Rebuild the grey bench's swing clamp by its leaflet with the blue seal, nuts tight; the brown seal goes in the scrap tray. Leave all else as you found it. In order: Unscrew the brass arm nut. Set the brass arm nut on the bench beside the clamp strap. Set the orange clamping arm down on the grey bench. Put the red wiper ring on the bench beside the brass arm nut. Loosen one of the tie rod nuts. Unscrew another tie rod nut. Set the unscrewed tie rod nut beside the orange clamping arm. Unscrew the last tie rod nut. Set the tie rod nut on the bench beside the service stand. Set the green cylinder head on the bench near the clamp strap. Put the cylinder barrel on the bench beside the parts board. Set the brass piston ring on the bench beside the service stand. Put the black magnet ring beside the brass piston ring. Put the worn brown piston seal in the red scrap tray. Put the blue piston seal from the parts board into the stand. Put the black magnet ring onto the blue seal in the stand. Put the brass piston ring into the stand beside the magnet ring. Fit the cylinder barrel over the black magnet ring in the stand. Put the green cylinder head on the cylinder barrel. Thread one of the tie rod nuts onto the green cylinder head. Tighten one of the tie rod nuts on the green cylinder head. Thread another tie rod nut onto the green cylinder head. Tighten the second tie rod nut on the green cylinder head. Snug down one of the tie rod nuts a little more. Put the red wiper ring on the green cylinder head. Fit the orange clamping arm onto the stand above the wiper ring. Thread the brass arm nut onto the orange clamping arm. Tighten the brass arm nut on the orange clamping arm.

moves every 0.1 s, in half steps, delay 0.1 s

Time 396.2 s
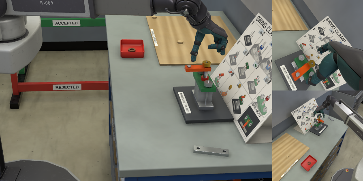C530 R559647572500600500585500552093t515491622i523603619m506605623r492532578l482532571e514600561

R500514503t500510500i500491503m500489500
R500514503t500511500i500490503m500489500
R502512501t500510500i500490502m500489500
R501510498t500510500i500489501m500489500
R501510498t500510500i500489501m500489500
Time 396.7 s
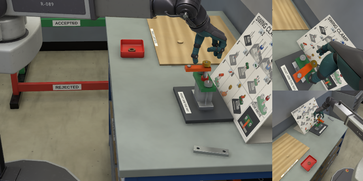C530 R559651573500600500585500552074t515503622i524592622m506591623r492532578l482532571e513603562

R500510500t500508500i500489500m500489500
R500512500t500507500i500489500m500495500
R501516498t500506500i500496500m500494500
R501514498t500506500i500498500
Rt500499500i500498500m500498500
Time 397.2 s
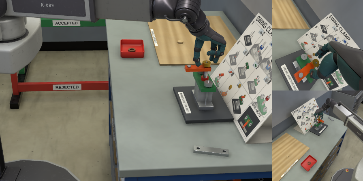C530 R559654573500600500585500552047t515515622i524576623m506578623r492532578l482532571e513606562

R500502500t501510498i499490499m500492498r500499498l501500499
Rt500497500i500498500m500499500r499500500l501500500
Rt500501500
Rt499501500i501501500m500499500
Rt500507500i500495500m500494500
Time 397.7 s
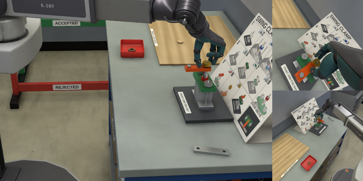C530 R559655573500600500585500552039t515518622i523572623m506573623r491531578l482532570e513606562

Rt500510500i500491500m500490500
Rt500511500i500494500m500495500
R501500498t500504500i500495500m500495500
Rt500507498i499496499m500496498r500500499
Rt502520492i498489497m499488495r501499496l501500497
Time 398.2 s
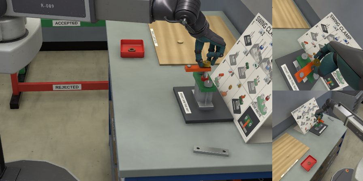C530 R558655573500600500585500552023t515527623i524564623m506566623r491532578l482532570e513606562

Rt503532485i498483495m499482492l502499496
Rt504534483i498483494m499482491r500499496
Rt503534483i498483494m499481491r500499496l502499496
R503500497500522500500i497484495r500499496l501499496
R503500497500564500500r500499496l501499496
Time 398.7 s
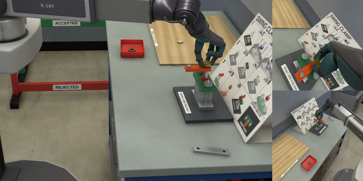C530 R558655573499600500587500550017t517530621i525560622m505564622r492530574l483531565e513606562

R503500497500592500500r500499496l501499496
R503500497498600499500t501531485i497485495m501482492r500499496l501500497
R503500497498598499500t501527488i497487496m501484493r500499496
R500500497500600500500t500523490i497489497m501486494r500499496l500501498
R498500496499600502500t502520492i497492498m499487495r500499496
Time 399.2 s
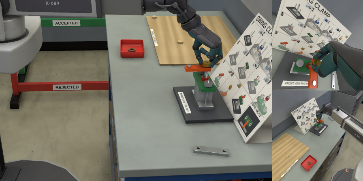C530 R559655573500600501590501457017t513531621i525560622m507566623r492529568l484530559e508607584

R500500494499600502500t504516494i498493498m499487495r500500496l500501498
R498500493499600502500t507513496i498494498m498488496
R495500493499602502500t509510497i499496499m499489496r500500497
R497500497499580502500t511513496i497493498m499487495r500501497
R497500497499538502500t512523491i496487496m499483492r500501498l501500501
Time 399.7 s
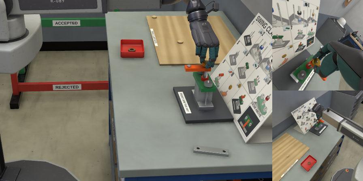C530 R559655572501600500529500404019t509530621i525563623m507565623r492528565l483531557e520606597

Rt513532485i496480494m499481491
R502500501500502503500t514533484
Ri496479493
Rt515532484m497483492
Rt508517494i497490497m498491496l500500501
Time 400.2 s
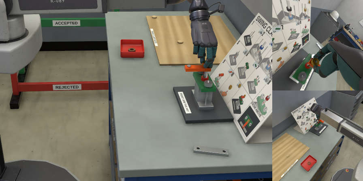C530 R558655572500600500519500402017t509531621i525563623m508562622r492529565l483531557e524607599

Rt500499500i501500500m501500500r500500499l500500499
Ri501500500m502501500r500500499l501500500
Ri500501500r500500501l501500500
R503500500503474500500t501499500m500500499r500500501l500500501
R504502498503426500500t501499500m500500499r499500500
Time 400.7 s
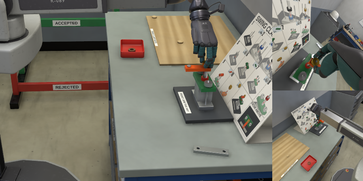C530 R558655572500600500522500402021t508529621i526565623m508565623r493529565l483531556e525606599

R504502498500394500500t501495500i499504500m501504499r499500500l500500501
R501500498500386500500t504491500i499510500m500508500r499501504l500500502
R501498498501412498500t505492501m499509501r500501506l500500508
R501498498501460496500t504497501i499505500m498505501l500500506
Rl500501509
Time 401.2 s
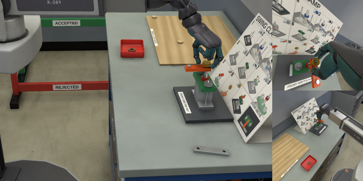C530 R559655572499600500587501451038t513520621i524574623m508573622r492530570l483531561e509606586

R501500498501498498500t501502500i500499500m499499500r500501503
Ri500499500r499501503l500501506
Rr499501503
Rt501504500i500495500m500497500r499500503l500501503
Rt501507500i500493500m500494500
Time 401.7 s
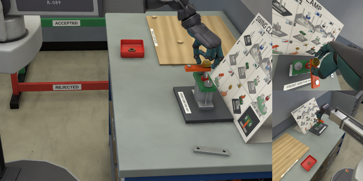C530 R559655572500600500588500452036t514522622i524573623m506573623r491531576l482531569e508607585

Rt501510500i500493500m500491500l500501502
Rt500504500i500493500m500495500
Rt500498500i500495500m500495500
Rt500506498i499496499m500498499l501500500
Rt502521492i498490497m500491496r501499496l501500497
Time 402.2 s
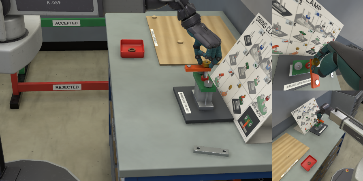C530 R559655572500600500588500452024t515526622i524565623m506565623r491531578l481532570e508607585

Rt504534485i497484495m499485493l502499496
Rt505536482i498482494m499484492r500499496
Rm499484493r500499496l502500496
R501500498500518500500t504534484r500499496l502500496
R503500500500548500500r500499496
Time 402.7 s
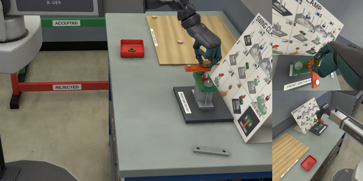C530 R559655572500600500585500447019t516530621i525563623m506564622r492530573l483531564e508607586

R503500500502568501500r500499496l501499496
R501500498502576501500
R503500497499576502500t509531485i496484495r500499496l500499496
R500500497499576502500t512529487i496486496m499485493r500499496l500500497
R498498496499558502500t515527488i496489497r500499496
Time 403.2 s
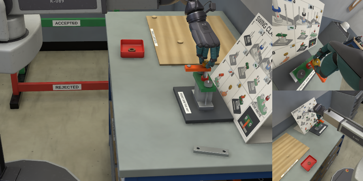C530 R559655572501600501532500405016t505532620i526560622m506565622r492528568l483530558e521606597

R497498497499528502500t518525490i496490497m499485494r500500496
Rt519523491i496492497m500486494l500501499
Rt520521492i496492498m500487495
Rt519520493i496492498m500488495r500501498
R501500498t508511497i499494499m500495498r500500499
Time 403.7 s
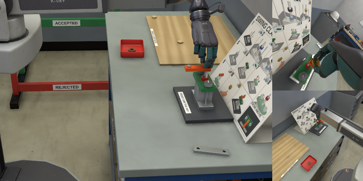C530 R558655572500600500520500402017t510530621i524563623m506562622r492528565l483531556e524607599

Rt495501499i501497499m500503501r500500501l500499501
Rt495500499i501498499m500504501
Rm500504501
R503494500t499500499i500499499m500503500
R501482498t500499500i501500500m500503500
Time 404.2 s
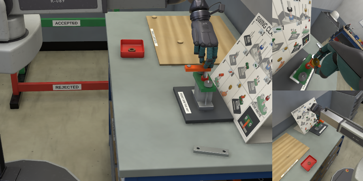C530 R559655572500600500520500402021t505529620i525563622m506566623r492528566l483530557e525606598

R498466499t501495500i500504500m500505500
R497452500t505492501i499510500m500508500r500500503l501499504
R480446504502494501500t507491501i499511500m500509500r499502506l500501508
R454440508500488500500t507495501i499507500m500505500r499502507l500501507
R430440511500482500500m500501500r499501505l500501505
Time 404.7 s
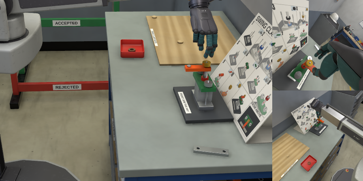C530 R555643573500600500523500403038t511521621i525573622m506575623r492529570l483530562e522598599

R419442515500480500500r500500504l500502507
R417446513500480500500t502500500r500501503
R422450514502480501500i499501500r500501503
R438460510500484503500r500501502
R461474506500490503500l500500502
